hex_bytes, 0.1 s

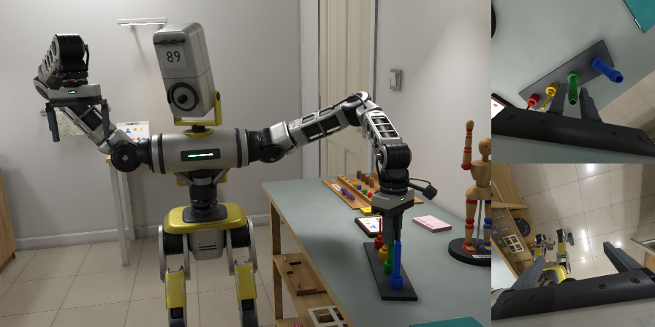R -414 162 1009, 0 100 0, -99 0 -13, 110. L 342 449 956, 0 100 0, -79 0 -61, 26. Base. Camera 559, -1 24 97, 100 5 0

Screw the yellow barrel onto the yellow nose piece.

800800800800800800000800801789800800800C46800800800
